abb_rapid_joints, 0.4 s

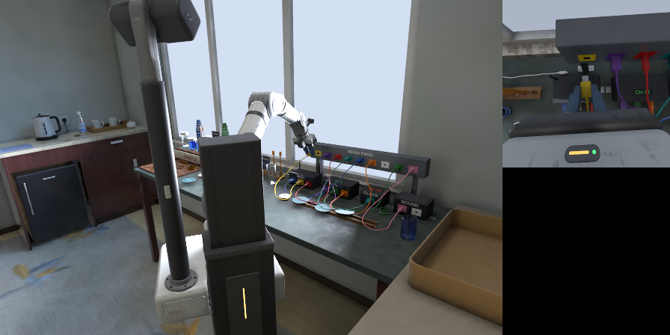R joints 40 45 68 -14 37 24, 636 -523 190, 30 -43 -85, -82 -57 0, 19. Torso joints 430. Base. Camera -815 88 615, 93 -19 -30, -22 -97 -6
MoveAbsJ [39.9,45.3,68.2,-13.6,36.6,24.4], vmax, fine, tool0;
g_MoveTo 18.7;
Set_torso [429.6];
Set_base [0.0,0.0,0.0];

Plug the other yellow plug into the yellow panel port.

MoveAbsJ [40.0,47.4,65.9,-16.1,37.2,28.9], vmax, fine, tool0;
g_MoveTo 9.7;
Set_base [-0.1,0.0,0.0];
